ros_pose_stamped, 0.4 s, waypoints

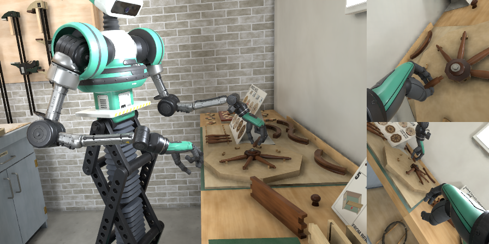R 368 -102 946, 36 20 -91, 58 71 39, 26, tips 15 26 124, 24 67 125, 6 67 125, -10 40 66, -21 39 60. L 505 299 927, 0 2 -100, -100 0 0, 15, tips 15 -32 124, 23 -62 125, 6 -61 125, -10 -41 59, -22 -41 54. Base. Camera 775 -974 1344, -43 87 -23, 90 43 -7
right_pose: {position: {x: 0.3679, y: -0.1024, z: 0.9457}, orientation: {x: 0.343, y: 0.915, z: 0.161, w: 0.137}}
right_gripper: {position: 0.0262}
right_thumb: {thumb_x: 0.0147, thumb_y: 0.0261, thumb_z: 0.1241}
right_index: {index_x: 0.0237, index_y: 0.0673, index_z: 0.1253}
right_middle: {middle_x: 0.0064, middle_y: 0.0674, middle_z: 0.1249}
right_ring: {ring_x: -0.0100, ring_y: 0.0402, ring_z: 0.0665}
right_little: {little_x: -0.0214, little_y: 0.0391, little_z: 0.0599}
left_pose: {position: {x: 0.5054, y: 0.2992, z: 0.9268}, orientation: {x: -0.707, y: 0.707, z: 0.009, w: 0.008}}
left_gripper: {position: 0.0149}
left_thumb: {thumb_x: 0.0151, thumb_y: -0.0318, thumb_z: 0.1242}
left_index: {index_x: 0.0233, index_y: -0.0620, index_z: 0.1255}
left_middle: {middle_x: 0.0061, middle_y: -0.0614, middle_z: 0.1250}
left_ring: {ring_x: -0.0099, ring_y: -0.0414, ring_z: 0.0594}
left_little: {little_x: -0.0218, little_y: -0.0406, little_z: 0.0541}
base: {forward: 0.0000, left: 0.0000, turn_left: 0.000}

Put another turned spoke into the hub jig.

right_pose: {position: {x: 0.3675, y: -0.1022, z: 0.9459}, orientation: {x: 0.343, y: 0.915, z: 0.161, w: 0.137}}
right_gripper: {position: 0.0261}
right_thumb: {thumb_x: 0.0146, thumb_y: 0.0266, thumb_z: 0.1242}
right_index: {index_x: 0.0237, index_y: 0.0675, index_z: 0.1251}
right_middle: {middle_x: 0.0065, middle_y: 0.0675, middle_z: 0.1249}
right_ring: {ring_x: -0.0101, ring_y: 0.0405, ring_z: 0.0658}
right_little: {little_x: -0.0209, little_y: 0.0391, little_z: 0.0597}
left_pose: {position: {x: 0.5064, y: 0.2993, z: 0.9201}, orientation: {x: -0.707, y: 0.707, z: 0.007, w: 0.011}}
left_gripper: {position: 0.0000}
left_thumb: {thumb_x: 0.0152, thumb_y: -0.0369, thumb_z: 0.1225}
left_index: {index_x: 0.0228, index_y: -0.0588, index_z: 0.1246}
left_middle: {middle_x: 0.0058, middle_y: -0.0600, middle_z: 0.1244}
left_ring: {ring_x: -0.0100, ring_y: -0.0411, ring_z: 0.0599}
left_little: {little_x: -0.0215, little_y: -0.0406, little_z: 0.0541}
base: {forward: 0.0000, left: -0.0002, turn_left: 0.000}
